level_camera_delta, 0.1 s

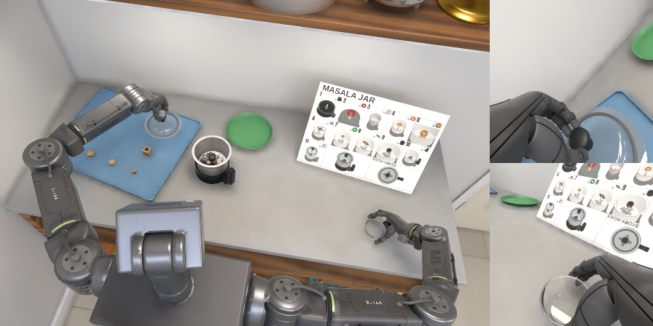R 474 1057 450, -50 87 0, 1 0 100, 74, tips 13 -4 104, 20 84 105, 5 82 106, -8 34 49, -19 35 44. L -249 953 819, -1 100 1, -28 1 -96, 23, tips 12 -21 104, 20 -57 105, 5 -55 105, -8 -35 47, -18 -34 43. Base. Camera 1082, 4 83 55, 100 -5 0

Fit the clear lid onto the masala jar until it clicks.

R512485499500500500506t500495499i500504500m500506500r500500503l501498505 L548465463499515500485t501486496i499508498m500505498r500500500l501501500 B500500500
